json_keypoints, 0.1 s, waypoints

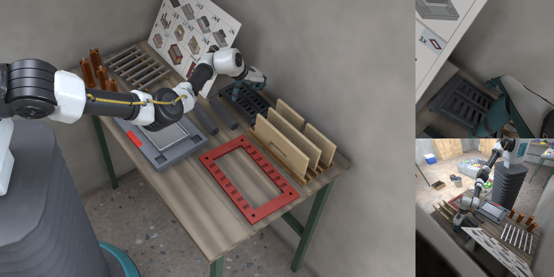R 412 -729 66, 0 0 -100, 49 -87 0, 96, tips 15 -12 123, 24 106 124, 6 106 125, -10 40 66, -21 39 59. Base. Camera -652 -466 1071, 65 -8 -76, -11 -99 0
{"arm": {"points": [412.3, -728.5, 186.0, 383.4, -678.3, 65.9, 440.6, -779.2, 66.1], "thumb": [14.6, -11.8, 122.7], "index": [23.6, 106.0, 124.1], "middle": [6.2, 105.9, 125.4], "ring": [-9.8, 40.0, 65.9], "little": [-21.5, 38.8, 59.3]}, "base": [0.0, 0.0, 0.000]}

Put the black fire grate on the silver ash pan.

{"arm": {"points": [410.5, -727.5, 170.3, 381.6, -677.4, 50.3, 438.8, -778.3, 50.4], "thumb": [14.7, -12.0, 122.6], "index": [23.5, 106.0, 123.7], "middle": [6.1, 105.9, 125.2], "ring": [-9.8, 40.1, 66.0], "little": [-21.3, 38.8, 59.4]}, "base": [-0.3, -0.4, 0.001]}
